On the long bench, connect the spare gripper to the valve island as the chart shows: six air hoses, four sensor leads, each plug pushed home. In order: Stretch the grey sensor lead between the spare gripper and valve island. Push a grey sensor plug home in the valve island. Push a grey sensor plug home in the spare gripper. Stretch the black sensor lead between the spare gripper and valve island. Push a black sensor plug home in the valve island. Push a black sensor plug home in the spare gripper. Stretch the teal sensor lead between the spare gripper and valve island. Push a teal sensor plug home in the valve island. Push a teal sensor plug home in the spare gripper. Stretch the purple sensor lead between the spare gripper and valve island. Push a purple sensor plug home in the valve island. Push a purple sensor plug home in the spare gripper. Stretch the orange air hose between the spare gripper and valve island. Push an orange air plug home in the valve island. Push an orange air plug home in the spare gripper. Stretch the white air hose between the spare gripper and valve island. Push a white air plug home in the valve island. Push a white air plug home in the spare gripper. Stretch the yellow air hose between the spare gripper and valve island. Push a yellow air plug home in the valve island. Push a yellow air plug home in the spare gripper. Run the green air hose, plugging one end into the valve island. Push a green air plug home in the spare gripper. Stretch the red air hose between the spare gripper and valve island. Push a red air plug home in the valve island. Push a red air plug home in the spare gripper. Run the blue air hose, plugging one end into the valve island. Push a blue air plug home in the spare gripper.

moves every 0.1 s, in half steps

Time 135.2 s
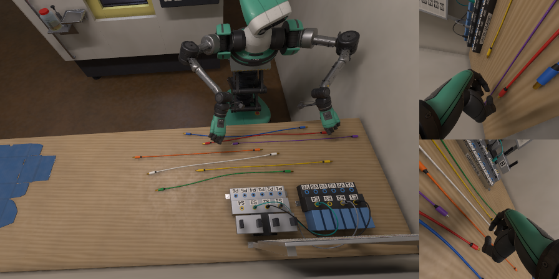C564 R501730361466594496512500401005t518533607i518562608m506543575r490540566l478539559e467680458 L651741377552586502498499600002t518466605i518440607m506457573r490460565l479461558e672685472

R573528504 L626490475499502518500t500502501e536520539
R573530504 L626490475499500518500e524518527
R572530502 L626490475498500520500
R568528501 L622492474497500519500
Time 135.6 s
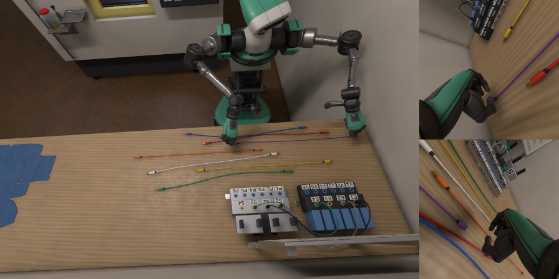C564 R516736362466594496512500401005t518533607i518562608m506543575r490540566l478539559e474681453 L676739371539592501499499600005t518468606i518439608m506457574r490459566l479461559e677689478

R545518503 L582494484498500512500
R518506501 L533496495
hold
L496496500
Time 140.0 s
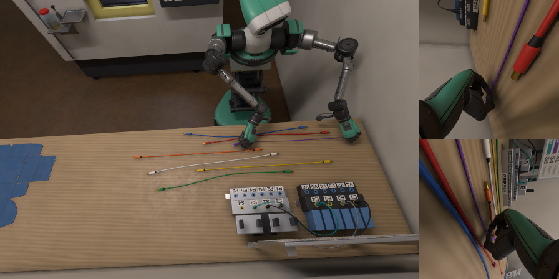C564 R532749363433573489516500401000t518540606i519552607m506543570r490540562l479539556e499683444 L680749368568573500500500600000t518460606i519448608m507456570r491460562l479461556e675695472

R508414503498510494500t503518488i504483488m500500497r500500497l500500498 L493414503497492503500i505519485m500500497l500500498
R512420508497518493500t502514491i503487491m500500497r500500497l500501498 L485420506497484508500t502483489i504516489m500500497r499500497l500500498
R523440508495526489500t501510494i502490494m500500497l500501498e524494501 L476438504494476511500t501488492i503512492m500500497l500499498e483472486
R528454505494534485500m500500497r500501497l500501498e529514492 L473452503491468515500t501490494i502511494m500500497r500499497l500499498
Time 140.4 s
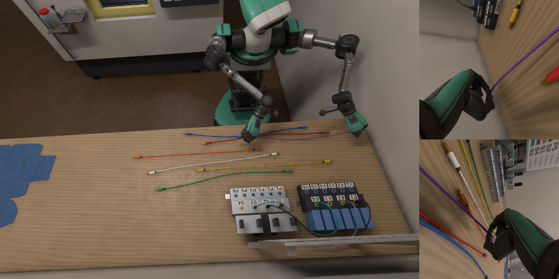C564 R535734364437578496502496400000t517539607i519552608m507544566r490540559l479540553e501678446 L677735370563578505487504599000t518460607i519448608m507456566r490460559l479460553e674690472

R531466506494540481500t501511493m500500497l500501498e542514491 L468462503490464517500i502511493m500500497r500499497l500499498
R532466508493542479500t502514492i503487492l500501498e550504496 L465464504491462519500m500500497l500499498
R535466511491542480500t501511494i502490494m500501498r499501499e553506497 L465466509491460519500t501489493m500499498r500499499
R533468512492544482500l500501499e554512499 L466466508491460519500l500499499
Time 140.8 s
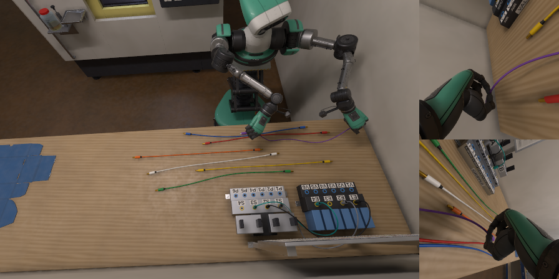C564 R542727366450586508472493404000t517539607i519552608m507544563r490541557l478541551e510680444 L670728371549586515460507592000t519461607i520448608m507456563r490459556l478459551e669687468

R533470510492544482500m500501499r499501499e558508504 L467464505489460520500r500498499
R533470510491544480500r500502499e557510502 L467466505491460519500
R533468510491542480500e559516505 L466466508490460517500
R531470513491542480500 L465468509490462517500
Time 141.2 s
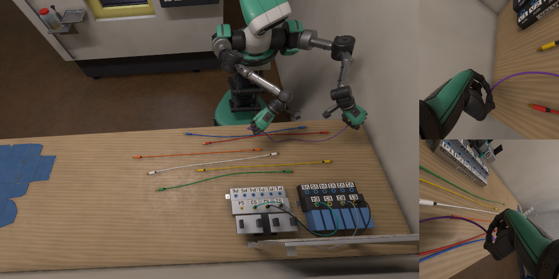C564 R550721369467593516443494418000t517539607i519552608m507545563r490543556l478542551e521683445 L662722373532593520436506576000t519461607i520448608m507455563r490457556l478458551e663684463

R529468512491540480500 L459464506487464521500
R524466511489536479500 L456464508485468522500
R518464512484528477500 L446464510482474523500
R514464512478524474500 L437464510477478523500e498486505
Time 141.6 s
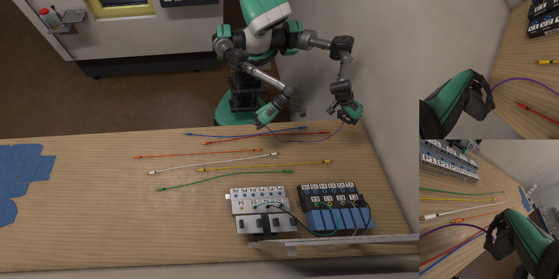C564 R555715371486598512425498434000t517539607i519552608m507545563r490543556l478542551e528683447 L651715374513598513420502561000t519461607i520448608m507455563r490457556l478458551e659682461

R505462511474518474500t502512493i502489493 L425464508473484524500e502482510
R500462511471512473500t502511493i502490493 L416464507469490524500
R497464512467506473500t502512493 L410464508465494526500t501488493
R494462511463502470500i502489493 L405462508462498527500
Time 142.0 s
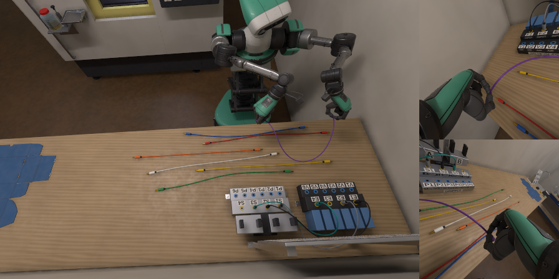C564 R556708372506599491420499440000t517539607i519551608m507545563r490543556l478542551e513675447 L633708375495599491416501554000t518461607i520448608m507455563r490457556l478458551e660680464

R492462512461500471500t502515491i503487491 L401462507460500528500t501486491i502513491
R489464511463500470500t502517489i503485489 L401464507461500525500t501484489i502515489e508496509
R495474509474500479500t503519488i504483488 L431476506473500518500t501487491i502513491
Rt503516490i503486490 Lt501489493i502511493
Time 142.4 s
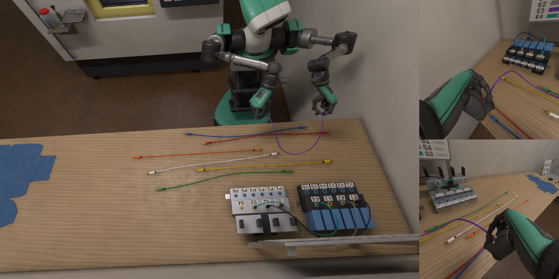C564 R555701373522593470420500440000t517540607i519551608m507545563r490543556l478542551e495671450 L616701376481593469416501554000t518461607i519448608m507455563r490457556l478458551e662679465

Rt502511493i502490493m500501499 L497500499
hold
hold
hold
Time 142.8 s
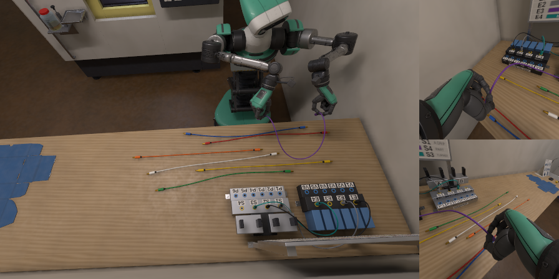C564 R556701373522593470420500440000t517539607i519551608m507546562r490543556l478542551e495671450 L616702375480593469416500554000t518461607i519448608m507455563r490457556l478458551e662679465

R497498503m500499501 L499498503498500501500
L501498502
hold
hold
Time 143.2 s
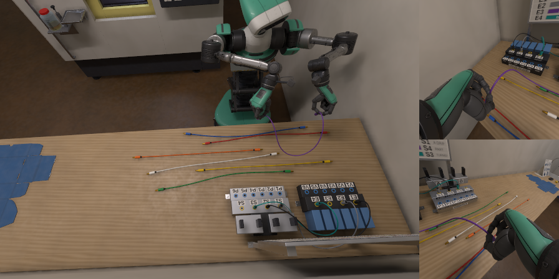C564 R556701373522593470420500440000t517539607i519551608m507545563r490543556l478542551e495671450 L616701375480593468416500554000t518461607i519448608m507455563r490457556l478458551e662679465

L498498501
hold
hold
B503500500
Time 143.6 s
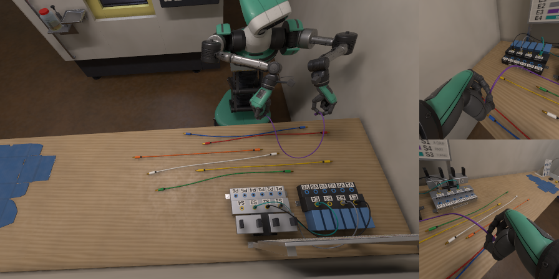C564 R556701373522593470420500440000t517539607i519551608m507545563r490543556l478542551e495671450 L616701375480593468416500554000t518461607i519448608m507455563r490457556l478458551e662679465

B508500500
B514500500
B519500500
B523500500
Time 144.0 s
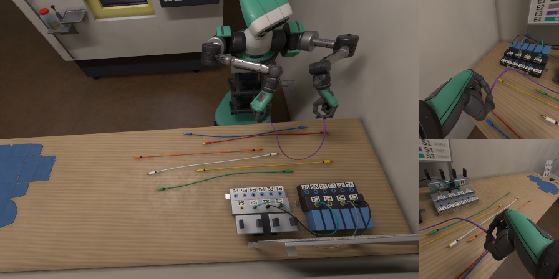C564 R556701367522593470420500440000t517539607i519551608m507545563r490543556l478542551e495671445 L616701369480593468416500554000t518461607i519448608m507455563r490457556l478458551e663679460

B527500499
B531499499
B534499500
B535500500
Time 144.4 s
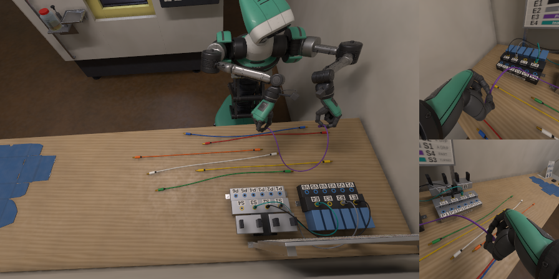C564 R556701355522593470420500440000t517539607i519551608m507545563r490543556l478542551e495671433 L616701357480593468416500554000t518461607i519448608m507455563r490457556l478458551e663679448

B537500499
B538499499
B538499500
B536500500
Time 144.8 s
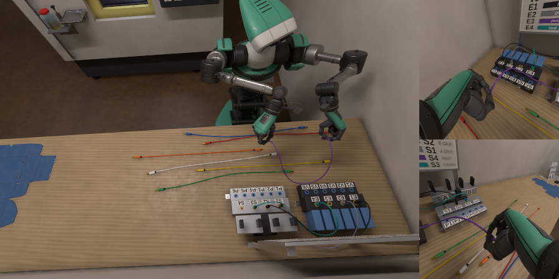C564 R556701339522593470420500440000t517539607i519551608m507545563r490543556l478542551e495671418 L616701341480593468416500555000t518461607i519448608m507455563r490457556l478458551e663679433

B535500500
B532500499
B530499499
B526499500
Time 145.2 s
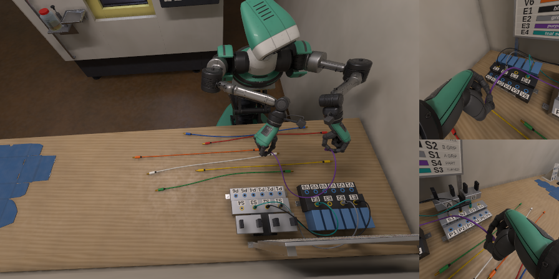C564 R556701326522593470420500440000t517539607i519551608m507545563r490543556l478542551e495671405 L617701328479593469416500555000t518461607i519448608m507455563r490457556l478458551e663679419

B522500500
B516500500
B512500500
hold
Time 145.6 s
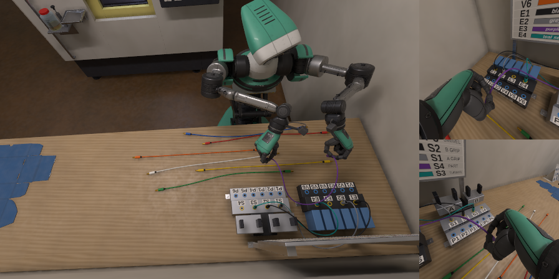C564 R556702320522593470420500440000t517539607i519551608m507545563r490543556l478542551e496671397 L617701322479593469416500555000t518461607i519448608m507455563r490457556l478458551e663679412

hold
hold
hold
hold
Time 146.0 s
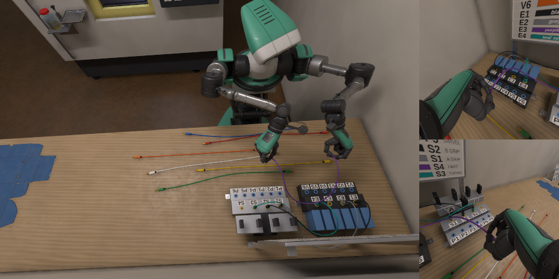C564 R556701320522593470420500440000t517539607i519551608m507545563r490543556l478542551e496671397 L617701322479593468416500555000t518461607i519448608m507455563r490457556l478458551e663679412

hold
hold
hold
R500498500499498498500 L500498496498500501500
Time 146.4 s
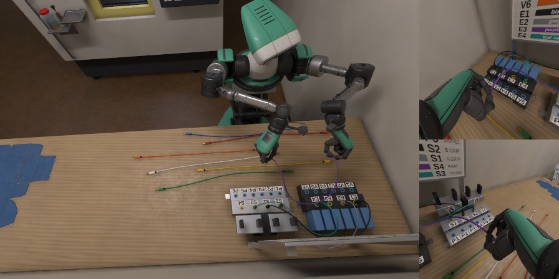C564 R556701320522593470420500440000t517539607i519551608m507545563r490543556l478542551e496671397 L617701322479593468416500555000t518461607i519448608m507455563r490457556l478458551e663679412

R503504481492488492500 L507506460489506509500
R505510461485476485500 L515516422478512516500
R506514447481470480500t502513492i502489492 L520522400474514520500t501488492i502512492
R505514446480468478500t503515491i503487491 L521522397472514521500t502485491i503514491e506534489
